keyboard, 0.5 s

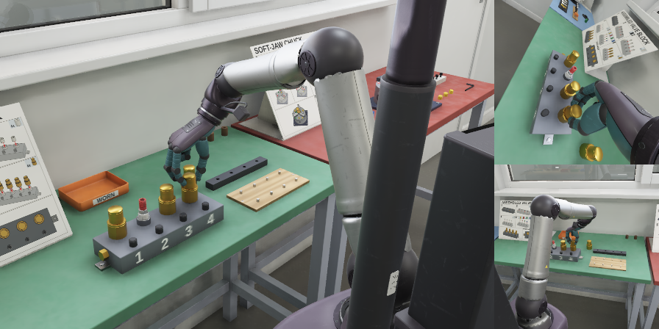R -117 544 1025, 1 100 0, -90 0 -45, 22, tips 14 28 124, 24 64 125, 6 65 125, -10 40 61, -21 40 55. Base. Camera 644, 1 44 90, 100 -2 0

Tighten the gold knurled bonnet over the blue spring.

> f1 e49 x15 ring 0 0 -3 little -1 1 -2
